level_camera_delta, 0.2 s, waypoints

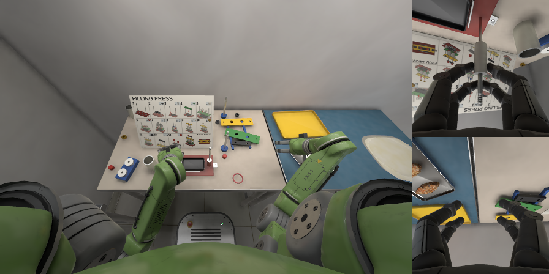R 396 585 340, 0 87 50, -100 0 -1, 67, tips 18 -42 146, 18 42 146, -18 41 146, -18 -41 146. L -162 563 306, -23 70 67, -95 -1 -31, 17, tips 18 16 147, 18 -17 146, -18 -5 143, -18 7 143. Base. Camera 1554, 0 83 56, 100 0 0

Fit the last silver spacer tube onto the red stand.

R499500500500500500499t500500500i500500500m500500500r500500500 L500565500500500500486t500487495i500517494m500505497r500495498 B500500500
